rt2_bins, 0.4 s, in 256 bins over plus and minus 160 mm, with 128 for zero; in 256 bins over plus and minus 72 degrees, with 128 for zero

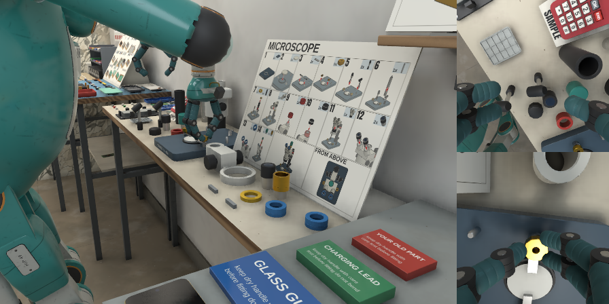R 429 -66 53, -1 -1 -100, -99 -16 1, 13, tips 0 -14 144, 12 15 146, -12 16 146. L 428 295 172, 0 0 -100, 86 -51 0, 57, tips 0 38 136, 12 -37 137, -12 -37 137. Base. Camera 34 -898 305, 46 83 -31, 87 -49 0

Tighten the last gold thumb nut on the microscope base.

0 127 126 128 128 128 40 255 128 128 128 128 128 128 128 128 128 128 128 128 128 128 128 138 128 128 128 128 128 128 128 128 128 128 128 128
